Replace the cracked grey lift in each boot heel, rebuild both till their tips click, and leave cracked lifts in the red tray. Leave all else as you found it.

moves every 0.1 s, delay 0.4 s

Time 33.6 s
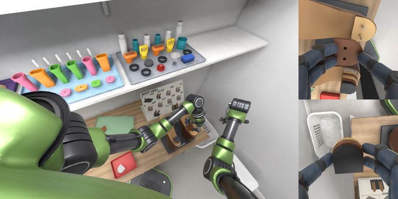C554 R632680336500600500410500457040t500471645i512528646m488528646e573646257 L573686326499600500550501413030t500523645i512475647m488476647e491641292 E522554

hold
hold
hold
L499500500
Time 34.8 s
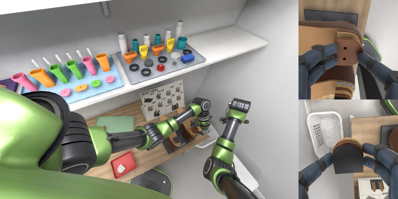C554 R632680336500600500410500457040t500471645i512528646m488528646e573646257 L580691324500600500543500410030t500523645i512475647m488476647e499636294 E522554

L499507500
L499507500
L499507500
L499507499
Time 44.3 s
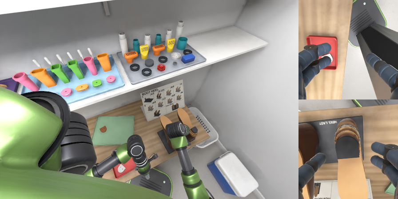C554 R546691310500600500410500457070t500456646i512543646m488543646e554656222 L490687267500600499542500409053t500536645i512466647m488466647e409642240 E522554

hold
R500502499t500504500i500496500m500496500
R500512498t500505500i500495500m500495500
R501523497t500505500i500495500m500495500
R501530497500499500500t500505500i500495500m500495500
R501529498t500505500i500495500m500495500
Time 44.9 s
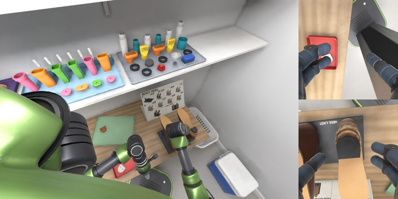C554 R547691310500600500410500457070t500456646i512543646m488543646e554656222 L490687267500600499542500409053t500536645i512466647m488466647e409642240 E522554

R500524498t500505500i500495500m500495500
R500518499t500505500i500495500m500495500
Rt500505500i500495500m500495500
R500505499t500505500i500495500m500495500
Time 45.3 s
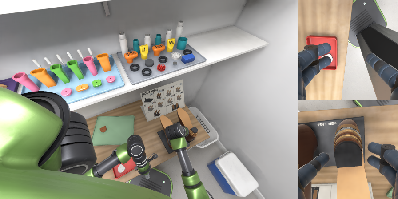C554 R547698309500600500410500457058t500462646i512537646m488537646e554655220 L490687267500600499542500409053t500536645i512466647m488466647e409642240 E522554

Rt500501500i500500501m500499500
Rt500507498i500496499m500495499
Rt500514496i500491498m500491498
Rt500518495i500487497m500487497
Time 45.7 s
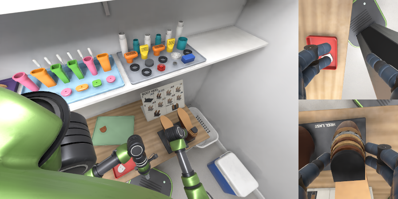C554 R547703309500600500410500457049t500466646i512532646m488533646e554655219 L490687267500600500542500409053t500536645i512466647m488466647e409642240 E522554

Rt500516496
Rt500516496i500487497m500486497
R500495499 Lt500502500i500497500m500497500
R500487499
R500478499 Li500498500
R500471500500500500500 Lm500499500
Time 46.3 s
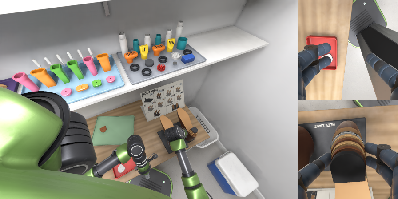C554 R547704309500600500410500457046t500468645i512532646m488532646e554655219 L490687267500600499542500409053t500536645i512466647m488466647e408642240 E522554

R502468500
R505465500
R517466503 L507500504
R536470507 L518500511
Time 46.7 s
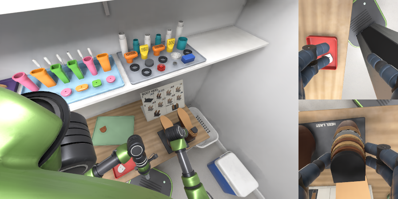C554 R547699309500600501410500457046t500468645i512531646m488532646e554655219 L490687267500600499542500409057t500538645i512463647m488463647e408642240 E522554

R553477511 L534501523
R565484514 L550502534
R571488515500501500500 L562502543
R573490514 L569502548
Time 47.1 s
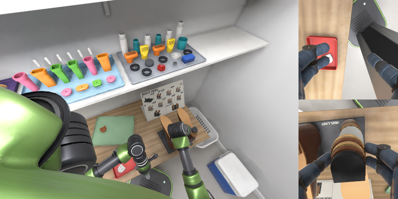C554 R550689310500600501410500457046t500468645i512531646m488532646e554656221 L491687267500600500542500409057t500538645i512463647m488463647e409642241 E522554

R572491514500501499500 L571502550
R570491514 L571501550
R562491512 L570501549
R552492509 L570501549
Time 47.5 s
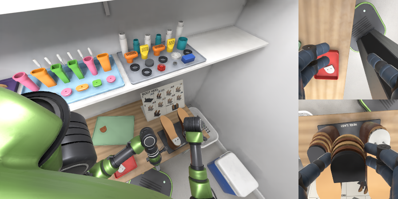C554 R570683314499600500410499457046t500468645i512531646m488532646e553656225 L507688278500600499542499409057t500538645i512463647m488463647e425650249 E522554

R536494506 L564502544
R520496503 L553503537
L537503526
hold
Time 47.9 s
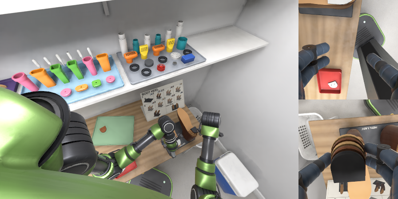C554 R591681318499600500409499458046t500468645i512531646m488532646e555655232 L529689294499600499542499409057t500538645i512463647m488463647e449655264 E522554

R499498499 L507501505
L501500501501500499500
hold
hold
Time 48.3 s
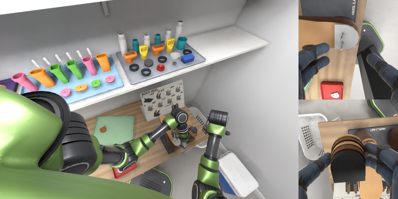C554 R598680319500600500409500458046t500468645i512531646m488532646e556654235 L546690305499600499542499409057t500538645i512463647m488463647e467653275 E522554

hold
hold
hold
R498499499 L498499499
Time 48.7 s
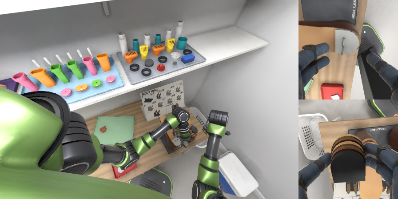C554 R599680320500600500409500458046t500468645i512531646m488532646e557655236 L548690306500600500542500409057t500538645i512463647m488463647e470653277 E522554

hold
hold
hold
hold
R499499500 L498512500t500495500i500505500m500505500
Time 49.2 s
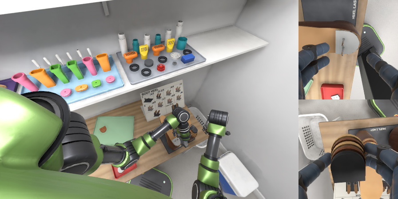C554 R599680320500600500409500458046t500468645i512531646m488532646e557654235 L548690306500600500542500409057t500538645i512463647m488463647e469653276 E522554

L498524501
L497532501500499500500t500495500i500505500m500505500
L498530501t500495500i500505500m500505500
L498524500t500495500i500505500m500505500
L499518500t500495500i500505500m500505500
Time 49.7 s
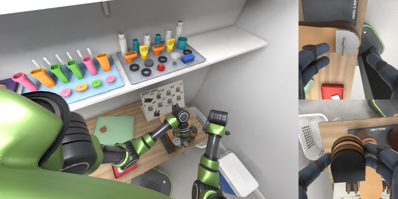C554 R598680320500600500409500458046t500468645i512531646m488532646e557654235 L548691307500600500542500409056t500537645i512464647m488464647e469653276 E522554

Lt500495500i500505500m500505500
L499505499t500495500i500505500m500505500
Lt500495500i500505500m500505500
Lt500499500i500505500m500505500
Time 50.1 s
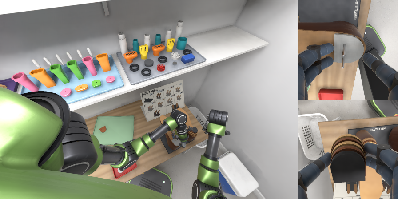C554 R598680320500600500409500458046t500468645i512531646m488532646e557654236 L547700307500600500543500410043t500531646i512470647m488470647e468653276 E522554

Lt500498500i500501500m500501500
Lt500492497i500506498m500506498
Lt500485495i500511497m500511497
Lt500481493i500514495m500514495
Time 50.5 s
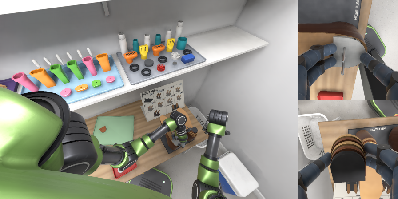C554 R599680320500600500409500458046t500468645i512531646m488532646e557654236 L547703307500600500543500410035t500527646i512474647m488475647e468653276 E522554

L499496499m500514496
R499499499 L499486499
L499476499500500500500
L499469499
L499466499
L498464498
L485470496502503498500
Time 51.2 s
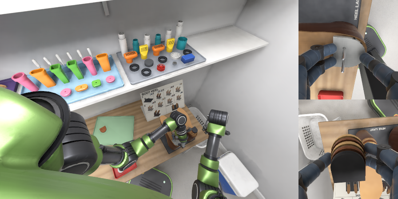C554 R598680320500600500409500458046t500468645i512531646m488532646e557654236 L547701307500600500543500410035t500526645i512474647m488474647e467653276 E522554

L465484491506506494500
L444504486509511492500
L431521483512516493500
L426533483514521496500
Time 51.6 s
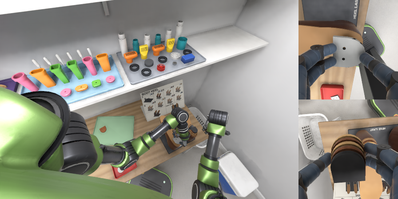C554 R598680320500600500409500458046t500468645i512531646m488532646e557654236 L547690307500600500543500410035t500526645i512474647m488474647e469653276 E522554

L425539484515525500500
L425541484515528504500
L425540483514529507500
L424537480511530509500
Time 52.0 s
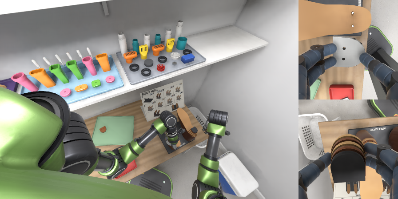C554 R598680320500600500409500458046t500468645i512531646m488532646e557654235 L530692304509599510531507405035t500526645i512474647m488474647e455655267 E522554

L424535477508529511500
L423532474505528513500
L423530471502526515500
L424528470500524515500
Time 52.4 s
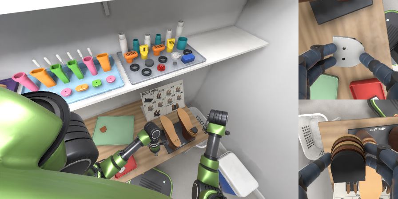C554 R599680320500600500409500458046t500468645i512531646m488532646e557654236 L506705299511597523501523403035t500526645i512474647m488474647e435653252 E522554

L424529470500522514500
L427533472501520512500
L429538475502518509500
L442541480503515506500
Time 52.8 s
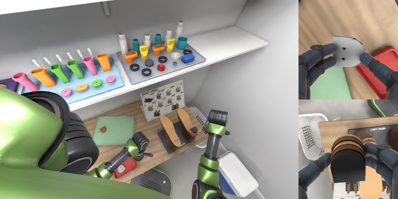C554 R599680320500600500409500458046t500468645i512531646m488532646e558654236 L481715292505597525468526409035t500526645i512474647m488474647e421647239 E522554

L461543486502511504500
L480539492
L492533497
L497523499
